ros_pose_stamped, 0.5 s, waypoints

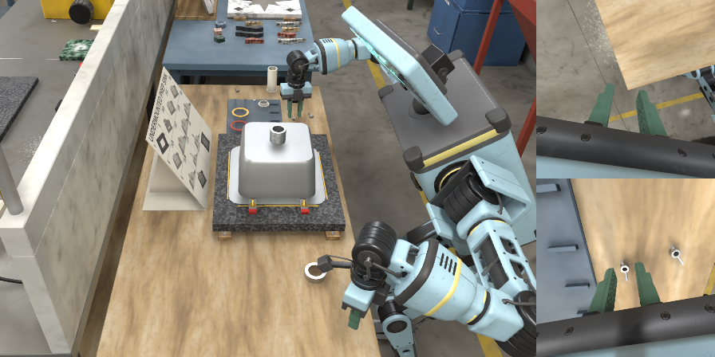R 413 -546 27, -1 7 -100, -99 -15 0, 26. L 371 486 190, 0 0 -100, -53 -85 0, 31. Base. Camera 608 1119 1076, -5 -77 -63, -100 4 3
right_pose: {position: {x: 0.4128, y: -0.5464, z: 0.0270}, orientation: {x: -0.758, y: 0.652, z: 0.023, w: 0.023}}
right_gripper: {position: 0.0262}
left_pose: {position: {x: 0.3711, y: 0.4857, z: 0.1902}, orientation: {x: 0.962, y: -0.274, z: 0.002, w: 0.000}}
left_gripper: {position: 0.0310}
base: {forward: 0.0000, left: 0.0000, turn_left: 0.000}

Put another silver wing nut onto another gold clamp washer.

right_pose: {position: {x: 0.4128, y: -0.5465, z: 0.0106}, orientation: {x: -0.758, y: 0.652, z: 0.023, w: 0.023}}
left_pose: {position: {x: 0.3710, y: 0.4856, z: 0.1903}, orientation: {x: 0.962, y: -0.274, z: 0.002, w: 0.000}}
base: {forward: 0.0002, left: -0.0001, turn_left: 0.000}
